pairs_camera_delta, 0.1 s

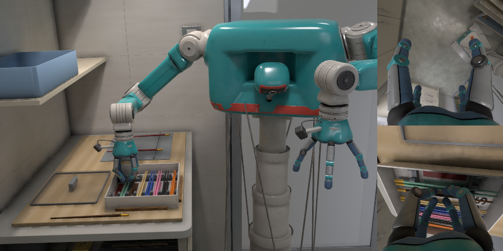R -204 172 1318, 5 99 14, 68 -14 72, 18, tips 0 -16 123, 15 0 123, 0 16 123, -15 0 123. L 320 102 907, 4 95 30, -94 -7 34, 126, tips 0 73 123, 73 0 123, 0 -73 123, -73 0 123. Base. Camera 1387, -4 -96 -29

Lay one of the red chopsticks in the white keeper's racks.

R: position x=+0 y=-33 z=+37 rotation rx=+1.1 ry=-7.4 rz=-1.7 grip=+2 thumb thumb_x=+0 thumb_y=-1 thumb_z=+0 index index_x=+1 index_y=+0 index_z=+0 middle middle_x=+0 middle_y=+1 middle_z=+0 ring ring_x=-1 ring_y=+0 ring_z=+0 | L: position x=+0 y=+0 z=+0 | base forward=+0 left=+0 turn_left=+0.0
